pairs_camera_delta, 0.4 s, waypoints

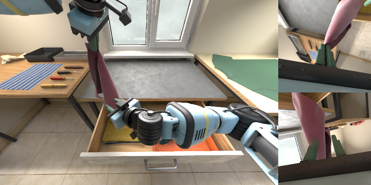R -115 51 402, -69 -21 69, -68 52 -52, 37. L -158 -163 328, -34 33 88, -27 86 -43, 3. Base. Head 0 43. Camera 611, 0 -73 -68

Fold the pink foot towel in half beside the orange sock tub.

R: position x=-45 y=-11 z=+2 rotation rx=+6.4 ry=+4.3 rz=+13.1 | L: position x=+0 y=+0 z=+0 rotation rx=+0.0 ry=+0.1 rz=+0.1 grip=-3 | base forward=+1 left=+0 turn_left=+0.0
